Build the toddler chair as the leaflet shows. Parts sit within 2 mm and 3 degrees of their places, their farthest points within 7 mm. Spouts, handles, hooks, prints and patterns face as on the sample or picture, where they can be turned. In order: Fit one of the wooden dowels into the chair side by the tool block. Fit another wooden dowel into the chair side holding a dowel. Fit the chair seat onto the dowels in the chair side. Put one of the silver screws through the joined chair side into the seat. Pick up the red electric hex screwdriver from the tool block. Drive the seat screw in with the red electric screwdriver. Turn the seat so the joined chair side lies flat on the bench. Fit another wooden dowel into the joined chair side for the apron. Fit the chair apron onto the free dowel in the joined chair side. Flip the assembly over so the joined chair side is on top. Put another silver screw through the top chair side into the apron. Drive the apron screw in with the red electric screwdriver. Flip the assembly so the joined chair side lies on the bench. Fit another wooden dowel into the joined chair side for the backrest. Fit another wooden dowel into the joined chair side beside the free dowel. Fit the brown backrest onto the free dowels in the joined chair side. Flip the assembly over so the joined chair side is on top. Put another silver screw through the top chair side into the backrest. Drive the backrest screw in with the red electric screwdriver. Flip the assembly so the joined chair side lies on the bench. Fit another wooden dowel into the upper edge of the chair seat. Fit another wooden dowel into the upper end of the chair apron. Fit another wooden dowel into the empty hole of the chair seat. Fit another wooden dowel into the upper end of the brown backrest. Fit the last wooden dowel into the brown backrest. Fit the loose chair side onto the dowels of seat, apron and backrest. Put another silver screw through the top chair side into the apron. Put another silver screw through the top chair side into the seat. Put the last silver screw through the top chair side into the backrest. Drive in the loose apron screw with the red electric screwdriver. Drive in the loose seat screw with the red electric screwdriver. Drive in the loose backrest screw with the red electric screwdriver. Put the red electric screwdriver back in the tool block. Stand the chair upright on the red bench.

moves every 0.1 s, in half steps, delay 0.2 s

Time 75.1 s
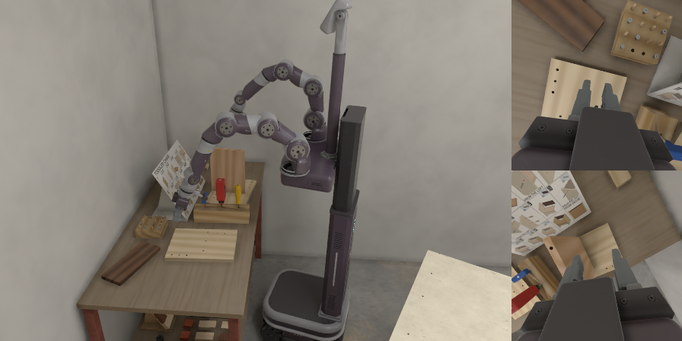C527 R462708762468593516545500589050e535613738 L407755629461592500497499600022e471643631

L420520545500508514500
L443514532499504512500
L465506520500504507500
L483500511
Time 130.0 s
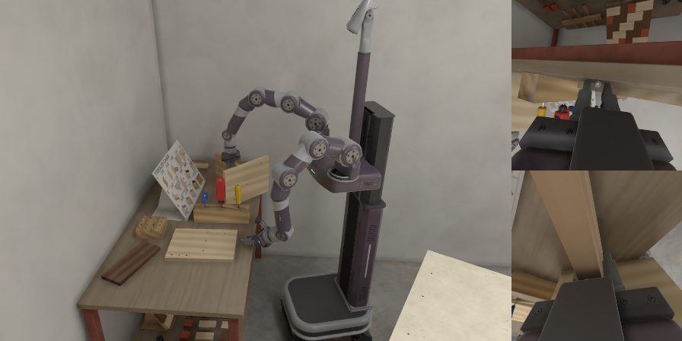C527 R467760748504600495577500564022e504646739 L489786628430555546445500416020e529685601

hold
hold
hold
hold
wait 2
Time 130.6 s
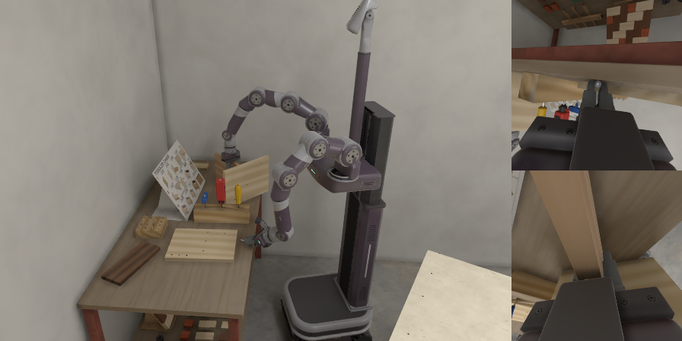C527 R467760748504600495576500565022e504647739 L489786628430555546445500416008e529685601

hold
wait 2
L503496499
L503490499
L503482499
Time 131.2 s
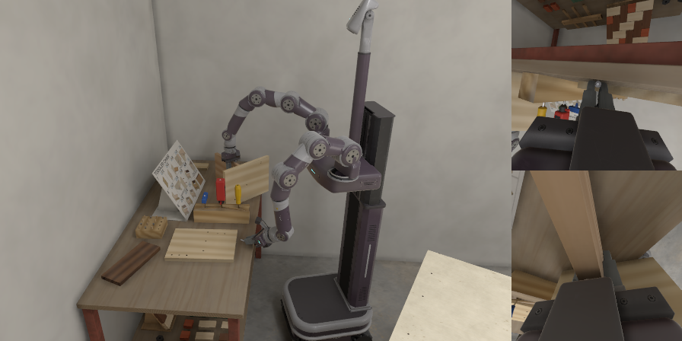C527 R467760748504600495576500564022e504647739 L489786628430555546445500416008e529685601

L503474499
L503472499
L501474498
L501480498
